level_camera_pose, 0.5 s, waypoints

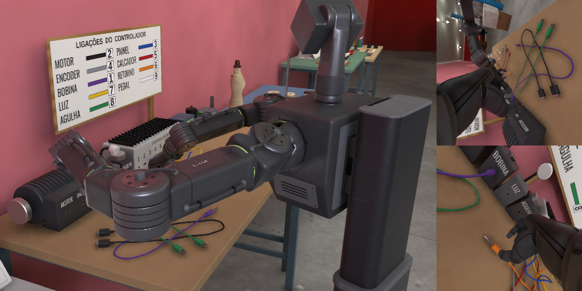R -170 600 1373, 10 97 24, -91 -1 42, 17, tips 12 18 104, 13 60 105, 6 36 62, -8 34 55, -18 32 50. L -285 481 1036, -38 82 43, -74 0 -67, 18, tips 13 -18 105, 13 -60 105, 5 -37 62, -8 -34 55, -18 -32 50. Base. Camera 652, 1 33 94, 100 -2 0
R458650593510597524409499542017t500500500i500500500m500500500r500500500l500500500 L429620509462582543426500433018t500500500i500500500m500500500r500500500l500500500 B500500500

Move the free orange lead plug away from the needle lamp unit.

R459660596511597524411499546017t500499500 L429620509462582542426500433018m500501500r500500499l501500500
